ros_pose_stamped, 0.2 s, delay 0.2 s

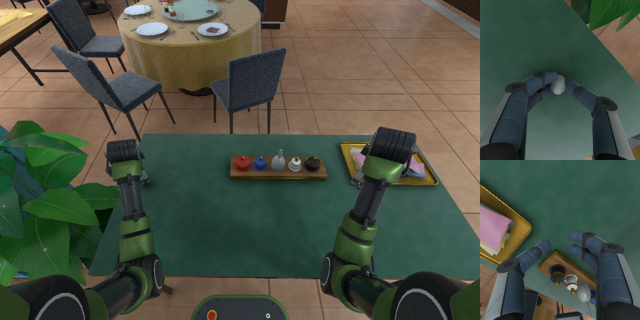R 487 -393 137, 0 0 -100, -74 68 0, 28, tips 0 -23 145, 12 22 146, -12 22 147. L 570 377 22, 0 0 -100, 83 55 0, 11, tips 0 14 144, 12 -11 146, -12 -16 146. Base. Head 0 52. Camera 109 0 727, 61 0 -79, 0 -100 0
right_pose: {position: {x: 0.4873, y: -0.3928, z: 0.1372}, orientation: {x: 0.402, y: -0.916, z: 0.000, w: 0.001}}
right_gripper: {position: 0.0280}
right_thumb: {thumb_x: 0.0000, thumb_y: -0.0228, thumb_z: 0.1453}
right_index: {index_x: 0.0115, index_y: 0.0223, index_z: 0.1464}
right_middle: {middle_x: -0.0115, middle_y: 0.0223, middle_z: 0.1466}
left_pose: {position: {x: 0.5696, y: 0.3772, z: 0.0225}, orientation: {x: -0.472, y: -0.881, z: -0.001, w: 0.002}}
left_gripper: {position: 0.0106}
left_thumb: {thumb_x: 0.0000, thumb_y: 0.0141, thumb_z: 0.1444}
left_index: {index_x: 0.0115, index_y: -0.0115, index_z: 0.1460}
left_middle: {middle_x: -0.0115, middle_y: -0.0157, middle_z: 0.1464}
base: {forward: 0.0000, left: 0.0000, turn_left: 0.000}
head: {pan: -0.002, tilt: 0.907}

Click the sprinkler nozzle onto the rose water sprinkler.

right_pose: {position: {x: 0.4872, y: -0.3927, z: 0.1372}, orientation: {x: 0.402, y: -0.916, z: 0.000, w: 0.001}}
right_index: {index_x: 0.0115, index_y: 0.0224, index_z: 0.1465}
right_middle: {middle_x: -0.0115, middle_y: 0.0227, middle_z: 0.1466}
left_pose: {position: {x: 0.5697, y: 0.3725, z: 0.0528}, orientation: {x: -0.478, y: -0.878, z: 0.000, w: 0.003}}
left_gripper: {position: 0.0000}
left_thumb: {thumb_x: 0.0000, thumb_y: 0.0003, thumb_z: 0.1388}
left_index: {index_x: 0.0115, index_y: -0.0012, index_z: 0.1421}
left_middle: {middle_x: -0.0115, middle_y: -0.0030, middle_z: 0.1420}
base: {forward: 0.0000, left: 0.0001, turn_left: 0.000}
